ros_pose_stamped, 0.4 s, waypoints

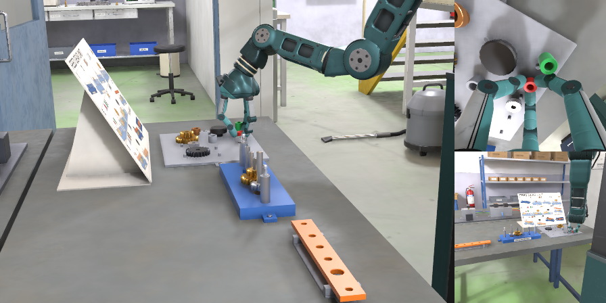R 360 -378 23, 0 0 -100, -93 36 0, 15, tips 0 -16 152, 14 8 152, -14 8 152. Camera 1050 1047 429, -40 -87 -28, -91 42 -2
pose: {position: {x: 0.3601, y: -0.3777, z: 0.0234}, orientation: {x: 0.566, y: -0.824, z: -0.001, w: 0.000}}
gripper: {position: 0.0152}
thumb: {thumb_x: 0.0000, thumb_y: -0.0159, thumb_z: 0.1525}
index: {index_x: 0.0137, index_y: 0.0079, index_z: 0.1519}
middle: {middle_x: -0.0137, middle_y: 0.0079, middle_z: 0.1521}

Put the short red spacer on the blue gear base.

pose: {position: {x: 0.3645, y: -0.3656, z: 0.0492}, orientation: {x: 0.578, y: -0.816, z: 0.006, w: -0.001}}
gripper: {position: 0.0002}
thumb: {thumb_x: 0.0000, thumb_y: -0.0042, thumb_z: 0.1470}
index: {index_x: 0.0003, index_y: 0.0003, index_z: 0.1442}
middle: {middle_x: 0.0000, middle_y: -0.0003, middle_z: 0.1441}
